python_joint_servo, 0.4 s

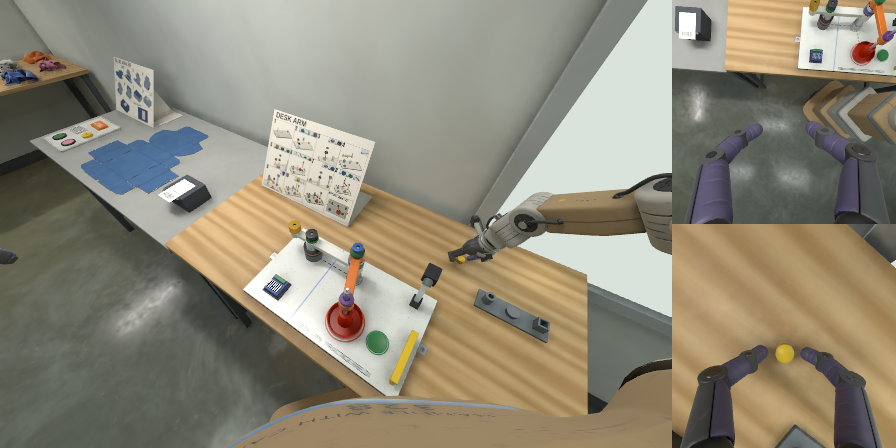R joints 74 55 -124 72 -28 -5 -149, 426 -500 840, 29 -5 -96, -17 -99 0, 38, tips 0 -27 146, 0 27 146. L joints 150 60 -119 114 -84 32 -167, 357 356 1258, 23 -19 -95, -64 -77 0, 50, tips 0 34 146, 0 -33 147. Torso joints 631. Base. Head -13 49. Camera 92 -18 1498, 64 -15 -75, -22 -98 0
right.servo_j([1.295, 0.954, -2.159, 1.252, -0.488, -0.082, -2.593])
right.gripper.move(0.038)
right.move_thumb(0.000, -0.027, 0.146)
right.move_index(0.000, 0.027, 0.146)
left.servo_j([2.626, 1.052, -2.080, 1.991, -1.461, 0.553, -2.907])
left.gripper.move(0.050)
left.move_thumb(0.000, 0.034, 0.146)
left.move_index(0.000, -0.033, 0.147)
torso.move(0.631)
base.move(0.000, 0.000, 0.000)
head.move(-0.222, 0.849)

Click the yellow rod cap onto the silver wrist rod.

right.servo_j([1.289, 0.952, -2.159, 1.249, -0.481, -0.084, -2.593])
right.gripper.move(0.027)
right.move_thumb(0.000, -0.021, 0.146)
right.move_index(0.000, 0.022, 0.146)
